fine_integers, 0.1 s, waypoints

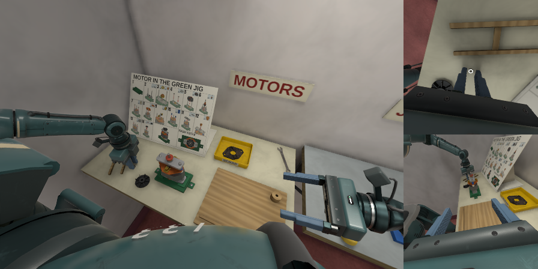R 340 -85 199, 1 95 -31, 100 -1 0, 92. L 333 450 22, 0 0 -100, 97 24 0, 19. Base. Head 24 44. Camera 104 34 556, 66 29 -69, 41 -91 0
33970,-8487,19938,-14446,-14305,-10454,9200,33334,44963,2161,-19338,-24758,71,1901,0,0,0,4206,7675

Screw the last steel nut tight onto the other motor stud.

33969,-8484,19932,-14471,-14271,-10473,9199,33326,44972,1438,-19016,-24951,21,1901,-16,-1,-1,4136,7530
